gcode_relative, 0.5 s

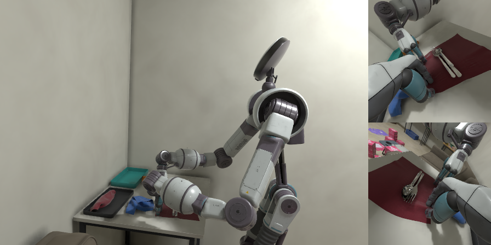R 599 -10 19, 0 1 -100, -11 99 1, 8, tips 22 47 151, 30 75 153, 6 76 153. L 580 150 20, 1 -4 -100, -15 99 -4, 17, tips 22 -41 152, 30 -78 155, 6 -78 155. Base. Camera 266 1400 704, 16 -98 -14, -98 -17 6

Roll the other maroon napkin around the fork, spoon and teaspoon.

T1 G91 G1 X0.0 Y0.0 Z0.0 A0.0 B0.0 C0.0 S0.6
T1 M100 (thumb) 0.6 7.2 -1.6
T1 M100 (index) 0.0 -5.5 -1.0
T1 M100 (middle) 0.0 -3.2 -0.5
T2 G91 G1 X0.0 Y0.0 Z0.0 A0.0 B0.0 C0.0 S0.0
T2 M100 (thumb) 1.1 -15.4 -4.1
T2 M100 (index) 0.0 9.6 -2.7
T2 M100 (middle) 0.0 5.7 -2.3
